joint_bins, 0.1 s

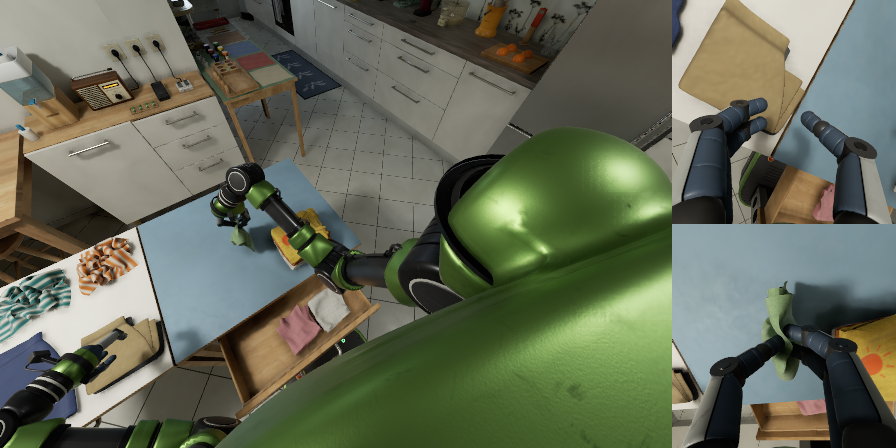R joints -16 24 97 37 -89 121, 615 5 973, 19 9 -98, -15 -98 -11, 0, tips 0 -7 143, 12 8 145, -12 7 145. L joints 48 0 119 62 -106 87, 455 418 948, 46 -3 -89, 40 -88 24, 37, tips 0 28 145, 12 -26 147, -12 -26 146. Torso joints 628. Base. Camera 90 -38 1620, 43 -31 -85, -58 -82 0

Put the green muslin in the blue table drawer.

122 124 133 125 130 133 0 128 128 128 128 128 128 128 128 128 132 130 126 130 127 128 74 128 128 128 128 128 128 128 128 128 128 128 128 128
